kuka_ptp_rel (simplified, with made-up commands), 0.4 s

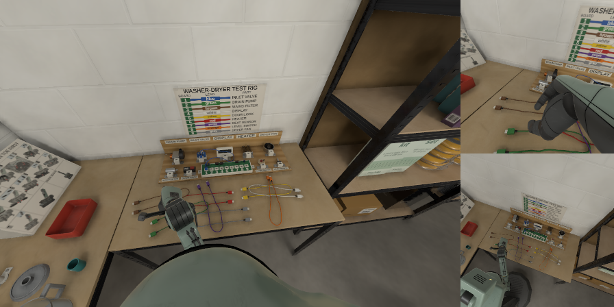R joints -15 -6 141 6 -87 35, 485 173 971, 12 48 -87, 99 -16 6, 14, tips 19 33 148, 21 80 150, 8 52 89, -13 48 79. Torso joints 635. Base. Head -17 46. Camera 107 -24 1617, 67 -20 -72, -29 -96 0

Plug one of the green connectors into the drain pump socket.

PTP_REL {A1 0.89, A2 1.59, A3 -4.51, A4 13.63, A5 -3.97, A6 -15.01}
